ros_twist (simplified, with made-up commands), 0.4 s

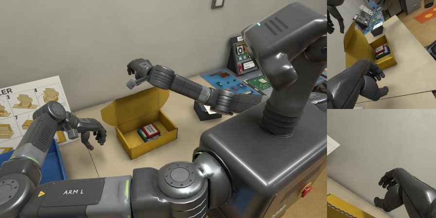R 591 43 1064, 56 -1 -83, 83 -1 56, 34, tips 15 22 124, 21 71 125, 4 71 125, -12 72 122, -27 74 109. L 462 280 914, -7 -1 -100, -19 98 0, 24, tips 15 -27 124, 21 -67 125, 4 -66 125, -12 -67 121, -28 -69 109. Base. Camera -134 380 1566, 63 -43 -65, -54 -84 2

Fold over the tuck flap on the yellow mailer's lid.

right_twist: {linear: {x: -0.132, y: 0.001, z: -0.063}, angular: {x: 0.00, y: 0.09, z: 0.00}}
right_gripper: {position: 0.034}
right_thumb: {thumb_x: 0.000, thumb_y: 0.000, thumb_z: 0.000}
right_index: {index_x: 0.000, index_y: 0.000, index_z: 0.000}
right_middle: {middle_x: 0.000, middle_y: 0.000, middle_z: 0.000}
right_ring: {ring_x: 0.000, ring_y: 0.000, ring_z: 0.000}
right_little: {little_x: 0.000, little_y: 0.000, little_z: 0.000}
left_twist: {linear: {x: 0.006, y: 0.008, z: 0.042}, angular: {x: -0.30, y: 0.09, z: 0.63}}
left_gripper: {position: 0.040}
left_thumb: {thumb_x: 0.000, thumb_y: 0.019, thumb_z: 0.001}
left_index: {index_x: 0.000, index_y: -0.018, index_z: 0.000}
left_middle: {middle_x: 0.000, middle_y: -0.020, middle_z: 0.000}
left_ring: {ring_x: 0.000, ring_y: -0.020, ring_z: 0.000}
left_little: {little_x: 0.002, little_y: -0.020, little_z: 0.000}
cmd_vel: {linear: {x: 0.000, y: 0.000}, angular: {z: 0.000}}
